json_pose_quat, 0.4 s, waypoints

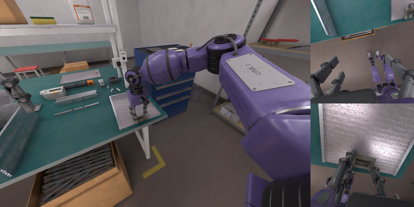R 652 -181 32, 1 0 -100, -3 -100 0, 52. L 521 190 302, 0 0 -100, 0 -100 0, 128. Camera 219 -43 464, 69 -39 -61, -49 -87 0
{"right": {"position": [0.652, -0.181, 0.032], "rotation": [0.001, 1.000, -0.013, 0.003], "gripper": 0.052}, "left": {"position": [0.521, 0.190, 0.302], "rotation": [0.000, 1.000, 0.000, 0.000], "gripper": 0.128}}

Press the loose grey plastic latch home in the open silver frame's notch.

{"right": {"position": [0.651, -0.181, 0.019]}, "left": {"position": [0.521, 0.190, 0.301]}}
